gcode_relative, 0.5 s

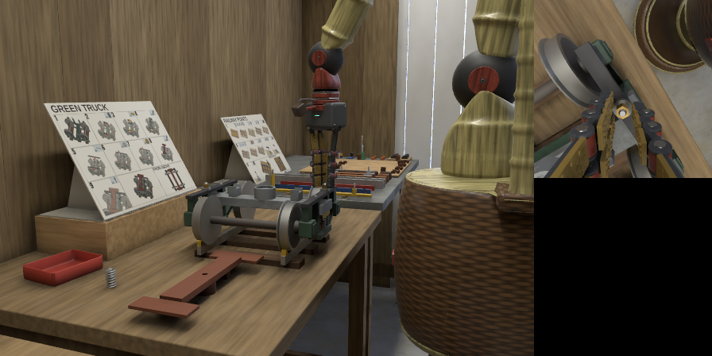R 371 -44 171, 0 0 -100, -87 50 0, 19. Base. Camera 62 1103 364, 37 -92 -16, -93 -37 -1

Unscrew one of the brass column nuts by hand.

G91 G1 X0.0 Y0.0 Z0.0 A0.0 B0.0 C0.0 S6.9
